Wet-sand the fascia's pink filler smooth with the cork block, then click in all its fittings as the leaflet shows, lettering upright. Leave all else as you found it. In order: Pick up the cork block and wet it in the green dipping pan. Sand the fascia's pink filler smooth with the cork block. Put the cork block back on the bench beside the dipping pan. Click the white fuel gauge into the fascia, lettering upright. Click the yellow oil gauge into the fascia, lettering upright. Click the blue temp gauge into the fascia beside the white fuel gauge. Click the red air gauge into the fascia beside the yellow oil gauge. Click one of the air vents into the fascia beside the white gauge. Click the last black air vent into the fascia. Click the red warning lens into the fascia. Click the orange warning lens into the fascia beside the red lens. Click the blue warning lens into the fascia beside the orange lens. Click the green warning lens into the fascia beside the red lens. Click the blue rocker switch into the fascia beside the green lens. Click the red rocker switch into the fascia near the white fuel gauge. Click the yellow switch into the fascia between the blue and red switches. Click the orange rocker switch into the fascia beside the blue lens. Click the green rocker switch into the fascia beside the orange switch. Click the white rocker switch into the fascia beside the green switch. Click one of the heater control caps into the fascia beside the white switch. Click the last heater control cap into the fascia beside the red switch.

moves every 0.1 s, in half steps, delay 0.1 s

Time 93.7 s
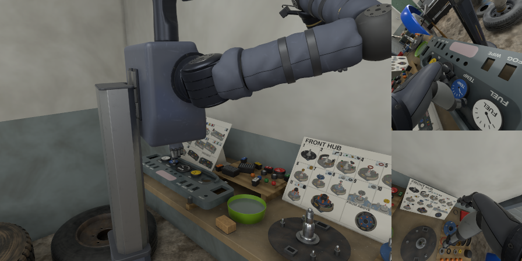C515 R597513465499600500591501541096t515488623i521606624m504606625r487607622l472604602e581493379 L465641605500600499477501597034t515488624i516422625m506455563r490457555l478459551e428548579

Lt501484498i501516497
Lt500495500i500505500
Lt500501500i500499500
Lt500502500i501498500
Lt500503500i500497500
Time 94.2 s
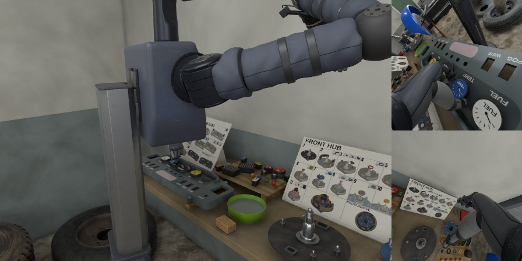C515 R597513465499600500591501541096t515488623i521606624m504606625r487607622l472604602e581493379 L465641605500600499477501597037t515490624i515420625m506455563r490457555l478459551e428548579

Lt500504500i500496500
Lt500504500i500494500m500501505r500502504l500500503
Lt500502500m500502507l500501503
L500496498t500499500i500498500m500501507r500502507l501503504
L500478500t500499500m500500506r500500504l501502504
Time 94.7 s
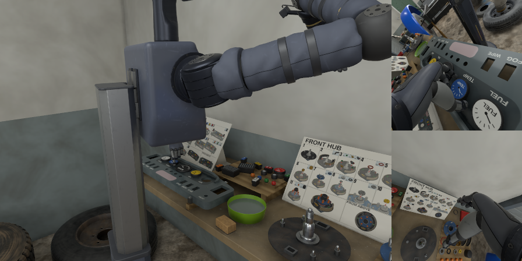C515 R597513465499600500591501541096t515488623i521606624m504606625r487607622l472604602e581493379 L465641605500600499477500597043t515494624i515414625m506457570r490459560l478460554e428548579

L500460500r500500502l500500503
L500470500m500500503r500500502l500499503
L500492500t500496500i500504500r500501504l501500503
L502502502t500489500i500512500
Lt500489500i500512500
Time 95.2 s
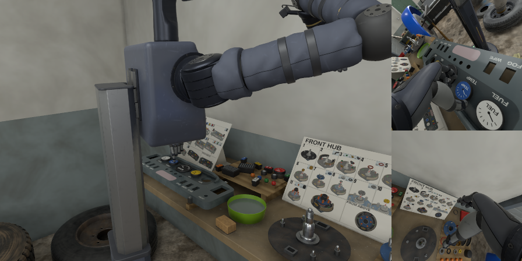C515 R597513465499600500591501541096t515488623i521606624m504606625r487607622l472604602e581493379 L465636605500600500477500597036t515489625i515419626m506457574r490460566l479461560e426543580

L502502502t500490500i500512500
L500502500502500500500t500491500i500505500
L500502500t500499499i500504499
L500502500t501486497i502517496m500500498r500500498l500500498
L500506500t500499500i500503500m500499500r500500499l500500499
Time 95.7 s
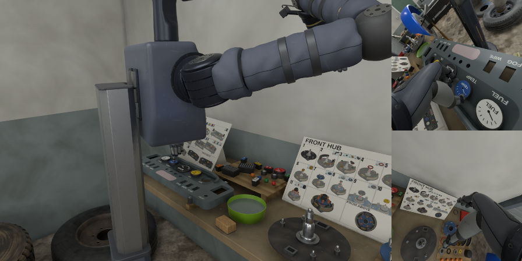C515 R597513465499600500591501541096t515488623i521606624m504606625r487607622l472604602e581493379 L466636606500600500477500597016t515476624i516434624m506457574r490460566l479461560e426543580

L500512500t501486497i501511497m500500499r500500498l500500498
L500516500t499504502i498492502m500500501r500500501l500500501
L500518500m500500501
L500518500t499507502
L500522498t499509502i499490502
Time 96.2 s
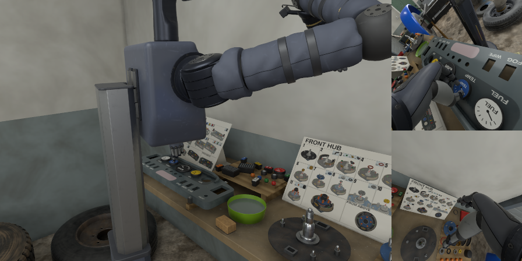C515 R596513464499600500591501541096t515488623i521606624m504606625r487607622l472604602e581493379 L466638606500600501477499597005t516468623i516439624m506457574r490460566l478461560e427546579

L500524500t498511501i498488502
L498526500t498512501i498486502
Lt498513502i498485503
Lt498514502i498483503
Lt497516503i497481503
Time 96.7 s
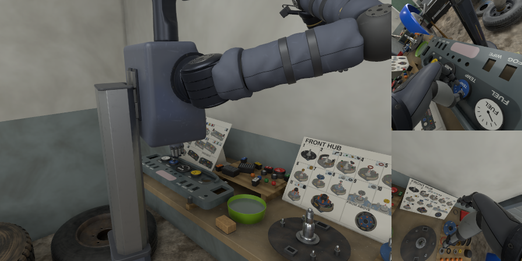C515 R597513464499600500591501541096t515488623i521606624m504606625r487607622l472604602e581493379 L466639605500600501477499597006t516469622i516439623m506456574r490460566l478461560e428547579

Lt497517503i497480503
L498520500t497522503i497474503
L498500500t497534501i497463501
L500474500t497541498i498456497
L516444497500490498500t500516498i500479497e481432518
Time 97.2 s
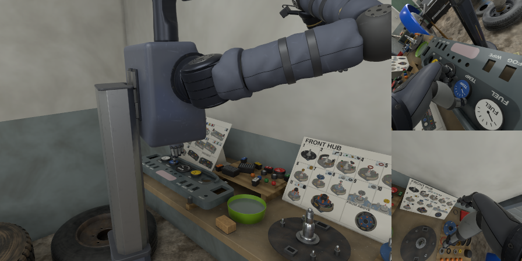C515 R597513465499600499591501541096t515488623i521606624m504606625r487607622l472604602e581493379 L466637605500600500477500597055t514500624i513403625m506456574r490460566l478461560e426544580

L535428489502478498500t501496500i501506501
L566450472500460496500t501488502i501515503
L595482464498444494500t501491501i501513502
L609498465498436494500
L612502469496434494500
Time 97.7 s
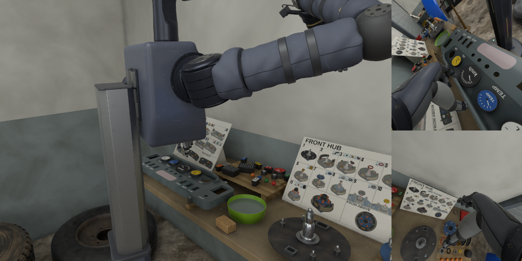C515 R597513464499600500591501541096t515488623i521606624m504606625r487607622l472604602e581493379 L485627598502600501441501580045t515494625i515413626m506456574r490460566l478461560e423533582

L612502471495434492500t500499500e502512498
L610500467497434492500
L605498465498436494500
L600498468496440494500
L584500475496450494500
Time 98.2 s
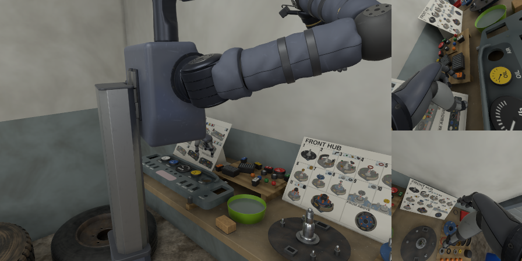C515 R597513465499600500591501541096t515488623i521606624m504606625r487607622l472604602e581493379 L514627590506600499406506533044t515493625i515413626m506456574r490460566l478461560e426536583

L565500481498462494500
L553500486498470496500e527504510
L549500484498472496500
L551500482498470496500
L556500477496466496500
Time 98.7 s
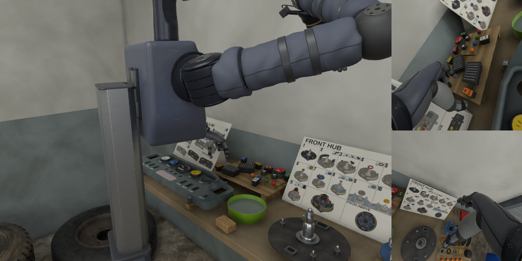C515 R597513465499600499591501541096t515488623i521606624m504606625r487607622l472604602e581493379 L529627584509600499400510503044t515493625i515413626m506456574r490460566l478461560e432541584

L563498481496462496500
L565500483498460498500e518598454
L579500479496452498500e539618437
L598498474494442497500e569636414
L608500469492436495500e598632399
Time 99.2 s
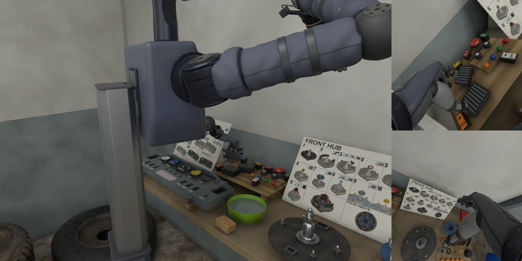C515 R596513465499600499591501541096t515488623i521606624m504606625r487607622l472604602e581493379 L550627578513599498409511461044t515493625i515413626m506456574r490460566l478461560e441570568

L612500467492434497500e620608398
L611500465492432497500e636580398
L611500465492432497500
L611500465490434497500
L611500463488436497500e650490443
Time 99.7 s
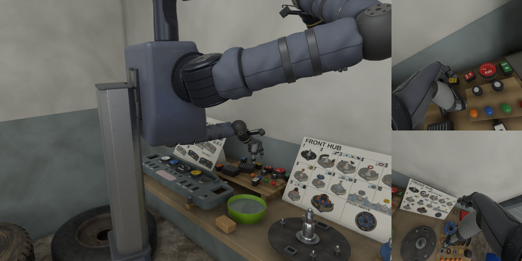C515 R597513465499600499591501541096t515488623i521606624m504606625r487607622l472604602e581493379 L580627569518598497450507414044t515493625i515413626m506456574r490460566l478461560e478589541

L601502465490442497500e637464476
L586504475492450499500e618458474
L555512483494468499500
L523520492498486498500
L502518498500496500500
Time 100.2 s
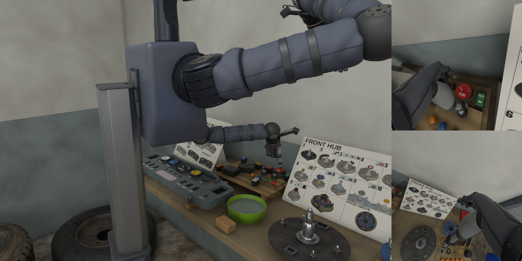C515 R597513465499600500591501541096t515488623i521606624m504606625r487607622l472604602e581493379 L599630562521598497485500401044t515493625i515413626m506456574r490460566l478461560e503581534

hold
hold
hold
hold
hold
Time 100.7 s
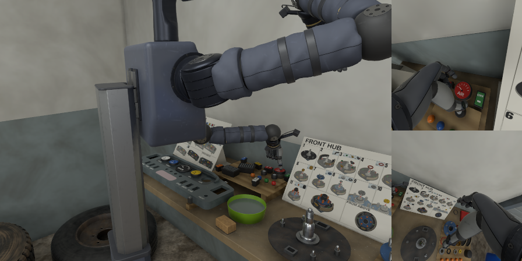C515 R597513465499600500591501541096t515488623i521606624m504606625r487607622l472604602e581493379 L598631562521598497485500401044t515493625i515413626m506456574r490460566l478461560e503581534

L502512502
L502524506498500500500
L502530504
L500530502
L500524500
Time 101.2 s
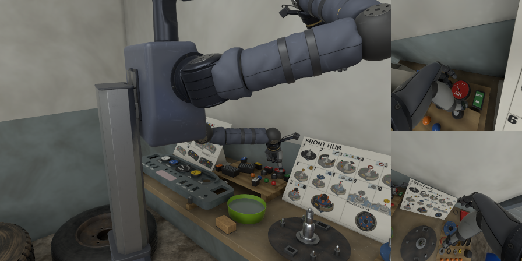C515 R597513465499600500591501541096t515488623i521606624m504606625r487607622l472604602e581493379 L599637563520598496485499401044t515493625i515413626m506456574r490460566l478461560e504581533

L500514500
L500506500
hold
hold
Lt500498500i500503500
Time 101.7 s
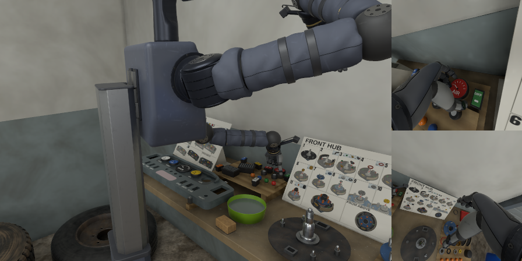C515 R597513465499600500591501541096t515488623i521606624m504606625r487607622l472604602e581493379 L599639563520598497485500401044t515493625i515413626m506456574r490460566l478461560e505581533

Lt500490500i500510500
Lt500494500i500506500m500500499r500500499l500500499
Lt500500499i500501500m499500500r500499500l501500500
Lt500496499i500506499
Lt501484498i502518497m500500497r500500498l500500498
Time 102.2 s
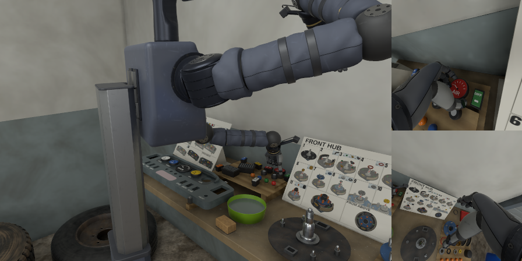C515 R597513465499600500591501541096t515488623i521606624m504606625r487607622l472604602e581493379 L599639563520598496485500401036t515489624i515419625m506456574r490459566l479461560e505581533

Lt502474496i503527494r500500497l500500497
Lt502472495i503527494m501500497
Lt502469494i503529493m500500497r500500497l501499497
Lt502470494m500500497r500500497
Lt502471494i502528493m500500497l501499498
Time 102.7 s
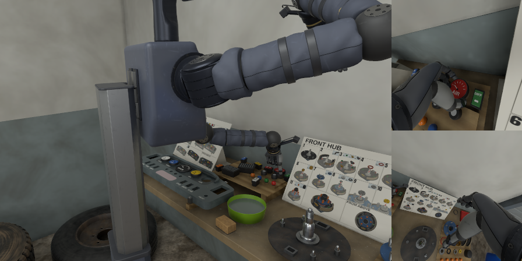C515 R597513465499600500591501541096t515488623i521606624m504606625r487607622l472604602e581493379 L599639563520598496485500401033t515487624i516422625m506456569r490460561l479460555e505581533

Lt502474495i502525495m500500497r500499497l500500498
Lt502476496i502523496m500500497l500500498
L500496500t501480497i502520497m500500497r500499497l500500498
L500474500t502481498i502519497m500500497l500499498
L496452498t502483498i502518497m500499498r500499498
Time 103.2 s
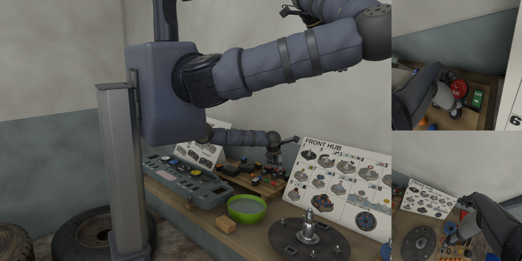C515 R597513465499600500591501541096t515488623i521606624m504606625r487607622l472604602e581493379 L599636563520598496485499401033t515487624i515421625m506456564r490459557l479459552e504581533

L476438498e471510518
L451440494t501482497m500499499r500499499l500499499e450518524
L417462489500498500500t501480497i502520497e421532521
L388488485
L374500482500498500500t501479497i502521496
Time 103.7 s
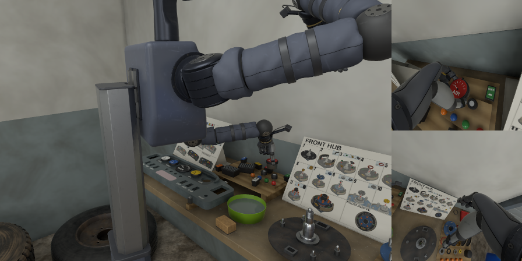C515 R597513465499600500591501541096t515488623i521606624m504606625r487607622l472604602e581493379 L582625561521598497486500401034t516487624i516421626m506455563r490458556l478458551e488588537

L374500482500498500500r499499500
L374502484e380516506
L374502484500498500500e378506508
L374502484e378498502
L374502484500498502500e377488498
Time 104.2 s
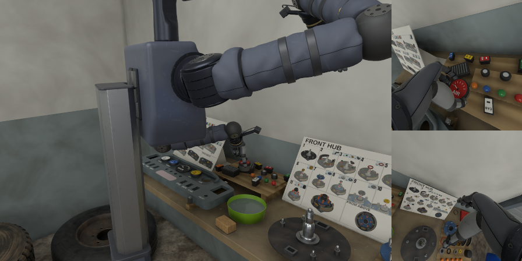C515 R597513465499600500591501541096t515488623i521606624m504606625r487607622l472604602e581493379 L548625557522598498488500401034t515487624i516422626m506455562r490457556l478458551e454592539

L374500484500496502500e377476498
L374500482e375466498
L380502484500498500500e379456498
L390506485e391450495
L419520489e421456493
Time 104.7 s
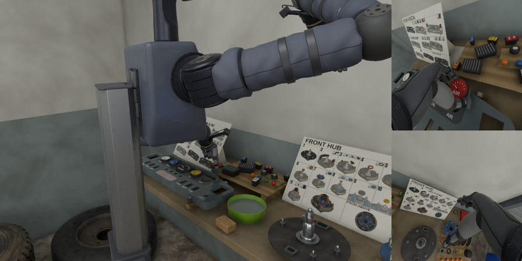C515 R597513465499600500591501541096t515488623i521606624m504606625r487607622l472604602e581493379 L515626553521598498490500401034t515487624i516422626m506455562r490457556l478458551e422581539

L449534494500498502500e453472492
L476536498
L494530499
L500516498
L500506500t501480497i501520496
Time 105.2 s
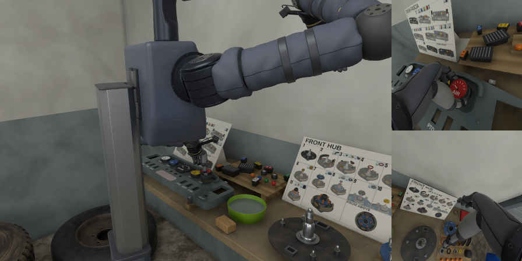C515 R597513465499600499591501541096t515488623i521606624m504606625r487607622l472604602e581493379 L509633552521598498491500400034t515487624i516422626m506455562r490457556l478458551e416578537

hold
L500498500
hold
Lt501481497i502519497
hold
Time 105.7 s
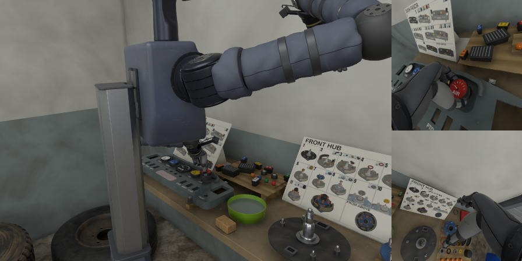C515 R597513465499600500591501541096t515488623i521606624m504606625r487607622l472604602e581493379 L508633553521598498491500400034t515487624i515422625m506455562r490457556l478458551e416578537

L502498500
Lt501482498i501518497
hold
Li502518497
hold
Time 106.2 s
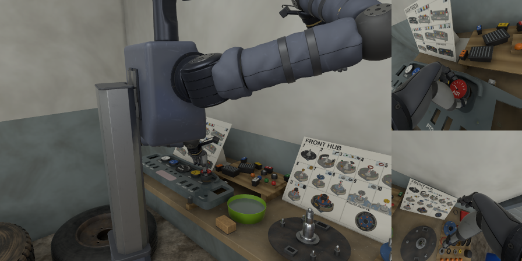C515 R597513465499600500591501541096t515488623i521606624m504606625r487607622l472604602e581493379 L509633553521598498491500400034t515487625i514422625m506455562r490457556l478458551e416578537

L500500500500502500500t501482497i502517497
L502504502
L502508502498502502500t501481497i502518497
L502510502498502500500
L500512500
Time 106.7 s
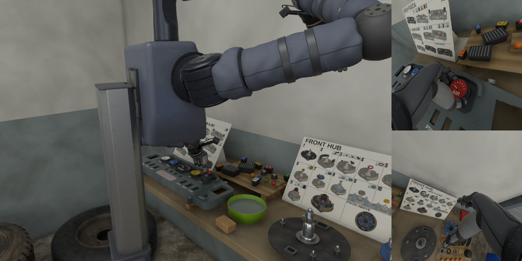C515 R597513465499600500591501541096t515488623i521606624m504606625r487607622l472604602e581493379 L509635553520598497489499401034t515487624i515422626m506455562r490457556l478458551e416578537

L498516500
L500520498t501480497i502520496
L500522500
L500518500
L500512500
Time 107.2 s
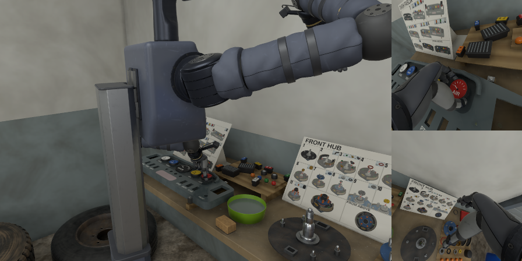C515 R597513465499600500591501541096t515488623i521606624m504606625r487607622l472604602e581493379 L509640553520598497489499401034t515487624i516422625m506455562r490457556l478458551e417579536

L500506500
hold
hold
hold
hold
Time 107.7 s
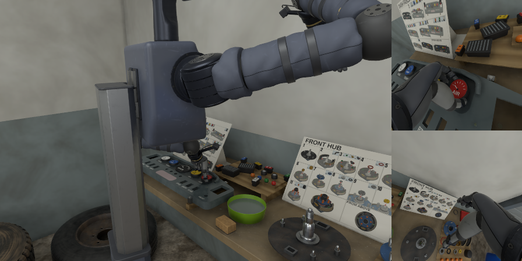C515 R597513465499600500591501541096t515488623i521606624m504606625r487607622l472604602e581493379 L509641553520598497489499401034t515487624i516422625m506455562r490457556l478458551e417579536

hold
L498500500
hold
hold
Lt501479496i501520496
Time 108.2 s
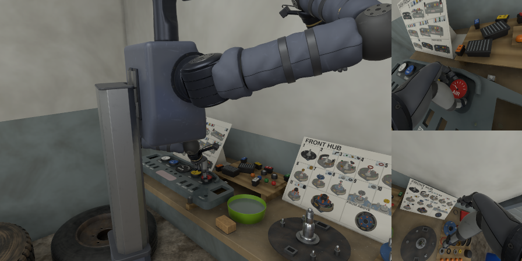C515 R597513465499600500591501541096t515488623i521606624m504606625r487607622l472604602e581493379 L509641553520598497489500401034t515487624i516422625m506455562r490457556l478458551e417579536

hold
Lt501489499i501510499
Lt500500501i501500500
Lt500501500i501498500
Lt500502500i500497500
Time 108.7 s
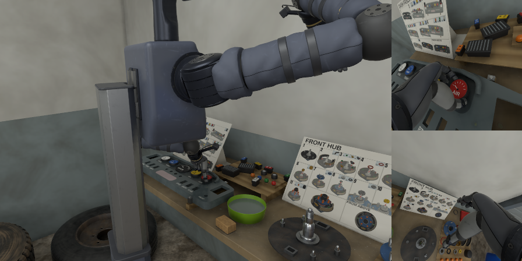C515 R597513465499600500591501541096t515488623i521606624m504606625r487607622l472604602e581493379 L509641553520598497489500401036t515489625i516420625m506455562r490457556l478458551e417579536

Lt500503500i500497500
Lt500505500i500494500m500501503r500501502l500501501
Lt500503500m500501507r500502505l501503503
Lm500502507r500501504l500501504
L500488498i499500500m500501507r501503504l500501503e501498508
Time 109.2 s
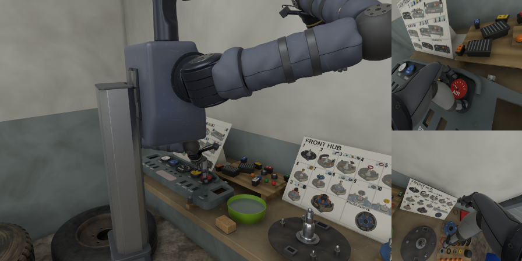C515 R597513465499600500591501541096t515488623i521606624m504606625r487607622l472604602e581493379 L509641553520598497489499401043t515493625i516413625m506457569r490459560l478460554e417579536

L500466498i499500500m500500505r501502504l501501505e497494512
L500464500500500504500
L500482500501500512500r500500502l501500504
L502498500503500518500t500492500i500508500m500500501r499499502
L502502500504500520500t500489500i500512500
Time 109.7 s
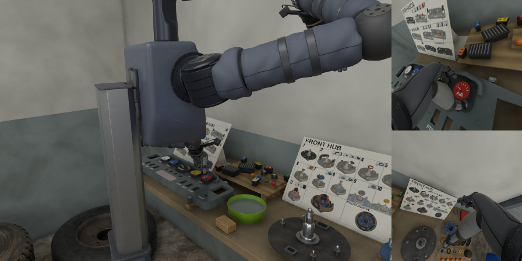C515 R597513465499600500591501541096t515488623i521606624m504606625r487607622l472604602e581493379 L509636553513599499489500401041t515492625i515415626m506457574r490460565l479461559e419580537

L502502498502500518500t500489500i500511500
L502502498502500518500t500491500i500507500r500500501
L500502500501500514500t500492500i500506500
L500502500t500500499i500505499
L500506498500500502500t501486497i502519496m500500498r500500498l500500498
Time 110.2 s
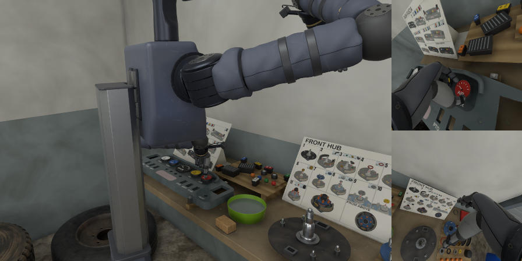C515 R597513465499600500591501541096t515488623i521606624m504606625r487607622l472604602e581493379 L509636553500600500489500401020t515478624i515429625m506457574r490460566l479461560e425584537

L500508498t500497499i500504499m500499500r500499500l500501500
L500512500t501484497i502513497m500500498r500500498l500500498
L500518500t499504502i499492502m500500501r500500501l500500501
L500520500i499492502
L498520500t499510502i498489502m500500502
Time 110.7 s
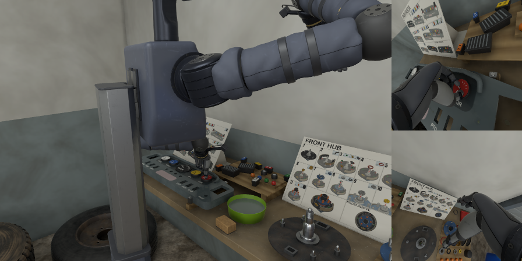C515 R596513465499600500591501541096t515488623i521606624m504606625r487607622l472604602e581493379 L509639552500600501489501401003t515467623i516440623m506457573r490460565l478461559e425584536

L498524500t500512502i498488502
L496524500t500513502i498487502
L496526500t500515503i498486503
Lt500517503i498484503
Lt500518503i498483503
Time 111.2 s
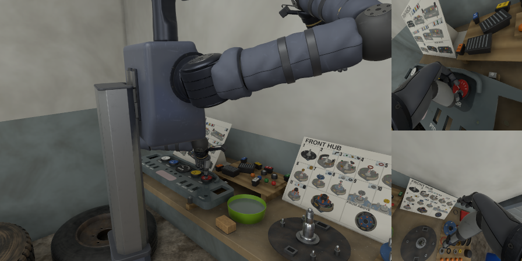C515 R596513464499600500591501541096t515488623i521606624m504606625r487607622l472604602e581493379 L509639552501600501489501401005t515467622i516438623m506457575r490460566l478461560e425584536

Lt501520504i498481504
Lt500522504i497480504
L496512500t501532502i498470502e501498506
L498492498t502544499i499457498
L507466507500504502500t501533497i500458495
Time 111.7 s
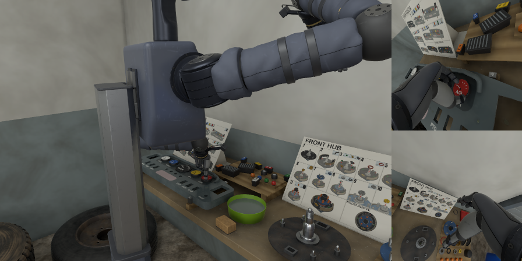C515 R597513464499600500591501541096t515488623i521606624m504606625r487607622l472604602e581493379 L509638552500600500489500401047t516496625i514413626m506457575r490460566l478461560e425584537

L522438518502512498500t499502499i500488498
L545444530500528500500t500488501i500512502
L574472550500548502500t501487501i500518503e537480577
L592494565500558502500t499493500e544470591
L596500570498562500500t499497500
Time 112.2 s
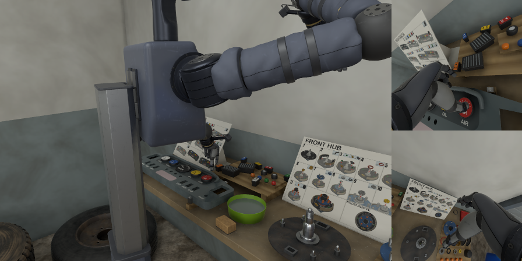C515 R596513464499600500591501541096t515488623i521606624m504606625r487607622l472604602e581493379 L524628562500600501458501409046t516495624i515411625m506457575r490460566l478461560e433580552

L588502565498556500500i500502500
L571506554498546500500
L547512534500532498500
L521518512500516498500
L504520500
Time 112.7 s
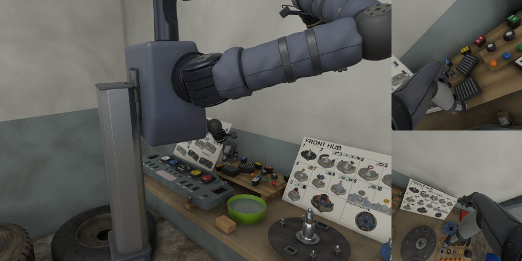C515 R597513465499600499591501541096t515488623i521606624m504606625r487607622l472604602e581493379 L540631574499600500428499430044t515494624i515413625m506457575r490460566l478461560e442575563

hold
hold
hold
L502512502500498498500
L502524502
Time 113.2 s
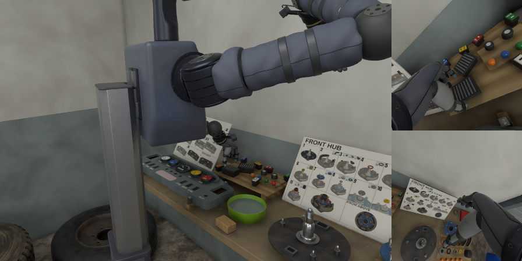C515 R597513465499600499591501541096t515488623i521606624m504606625r487607622l472604602e581493379 L540633574500600500428500430044t515494624i515413625m506457575r490460566l478461560e442576562

L500530500
L500528500
L500522500
L500514498
L500508498
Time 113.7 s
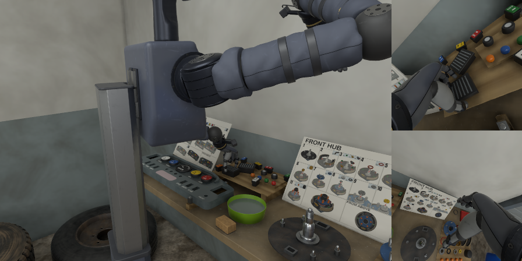C515 R597513465499600500591501541096t515488623i521606624m504606625r487607622l472604602e581493379 L541639574500600500429500430044t515494624i515413625m506457575r490460566l478461560e443578560

hold
hold
Lt500495500i500504500
Li500505500
Lt500495500i500505500
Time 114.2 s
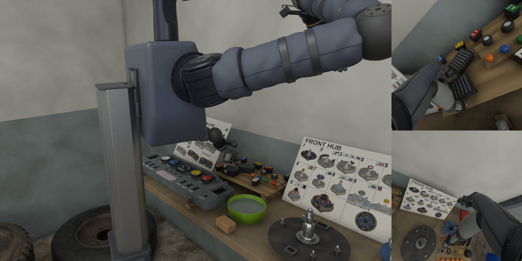C515 R597513465499600500591501541096t515488623i521606624m504606625r487607622l472604602e581493379 L541640574500600500429500430039t515491624i515416625m506457575r490460566l478461560e443578560

Lt500495500i500505500
Li500505500
Lt500496500i501505500
Lt501484499i502517498m500500497r500500498l501500498
Lt502472495i503528494r500500497
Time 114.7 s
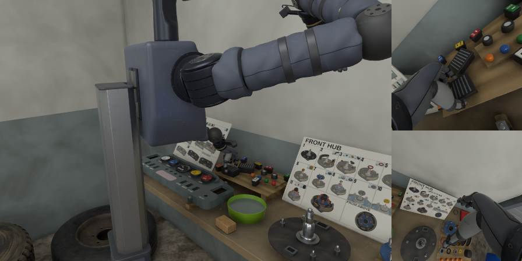C515 R597513465499600500591501541096t515488623i521606624m504606625r487607622l472604602e581493379 L541640574500600500429500430035t515488624i515420625m506457574r490460565l479461559e443578560

Lt502468494i503531493m500500497r500500497l501500497
Lt502467492i503532492m500500497r500500497
Lm500500497r500500497l501500497
Lt502469493i503530493m500500497r500500497
Lt502472494i503528494m500500497r500500497l500500498
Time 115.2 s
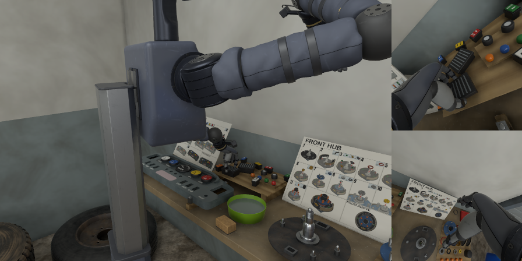C515 R597513465499600500591501541096t515488623i521606624m504606625r487607622l472604602e581493379 L541640574500600500429500430033t515487624i514420625m506457569r490460561l479461555e443578560

L500496500t502477496i503523496m500500497r500499497l500500498
L498474500t502481497i503520497m500500497l500500498
L496450502t501483498i502517498m500500497r500499498l500499498
L477438512500492500500t500484498i501516498e478472526
L452442526500480500500m500499498r499499499
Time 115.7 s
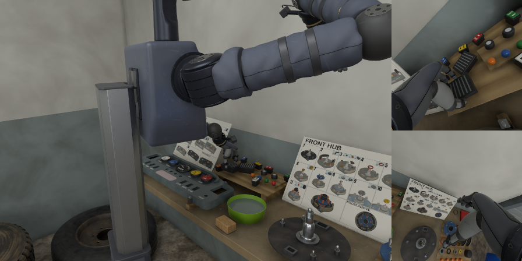C515 R597513465499600500591501541096t515488623i521606624m504606625r487607622l472604602e581493379 L538631575500600500430500428034t515487624i515420625m506456564r490459557l479460552e440574563

L421464543500468500500t501480497i502520497l500499499
L398488557500460500500t502477496i503523496m500499499r500499499
L387500562500456500500t502476496i503524496r500499499l500499499
L385502564500456500500t502475496i502524495r500498499
L387500564500456500500i502525495
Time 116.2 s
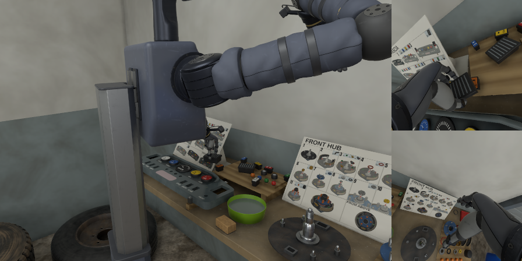C515 R597513465499600500591501541096t515488623i521606624m504606625r487607622l472604602e581493379 L512626590501600500460500408034t515487624i516420625m506455563r490457556l478459551e422564564

L387500562500456502500e441460487
L387502562500454502500e448468482
L387502564500454500500e454478474
L385502564500454500500t502476496i502524495e459484469
L385502562500454502500e467488471
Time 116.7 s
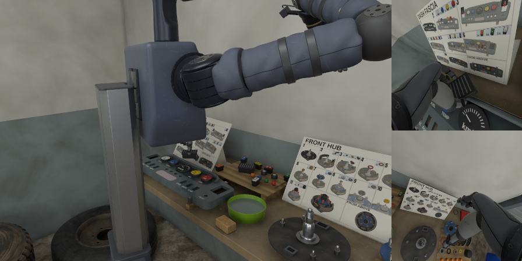C515 R597513465499600500591501541096t515488623i521606624m504606625r487607622l472604602e581493379 L482626608501600500501500400034t515487624i515420625m506455563r490457556l478459551e407556558

L385500562500454502500e474494472
L387502562500456502500e480496476
L387502564500456502500i502523496e487498483
L387500564500456502500e493500491
L391500559500456500500e498502496
